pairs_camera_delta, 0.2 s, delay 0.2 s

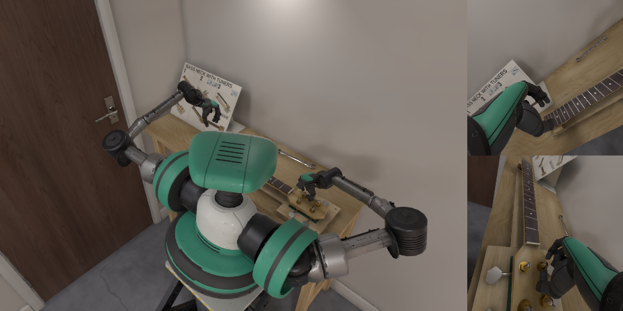R 291 159 1295, 1 76 65, -28 -63 73, 14, tips 16 27 106, 17 67 108, 7 44 73, -10 40 64, -22 39 58. L -99 -148 1410, -1 76 65, -68 47 -56, 33, tips 15 -23 124, 23 -71 125, 6 -71 125, -10 -40 66, -21 -39 60. Base. Camera 1890, 0 -76 -65

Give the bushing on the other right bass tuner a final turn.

R: position x=-11 y=-8 z=-23 rotation rx=+0.4 ry=-26.8 rz=-23.3 thumb thumb_x=+1 thumb_y=+0 thumb_z=+0 index index_x=+0 index_y=+1 index_z=+0 middle middle_x=+0 middle_y=+0 middle_z=+0 ring ring_x=+0 ring_y=+0 ring_z=+2 little little_x=+0 little_y=+0 little_z=+1 | L: position x=+0 y=+1 z=+0 grip=+1 thumb thumb_x=+0 thumb_y=+0 thumb_z=+0 index index_x=+0 index_y=+0 index_z=-1 middle middle_x=+0 middle_y=+0 middle_z=+0 ring ring_x=+0 ring_y=+0 ring_z=+0 little little_x=+0 little_y=+0 little_z=+0 | base forward=+0 left=+0 turn_left=+0.0
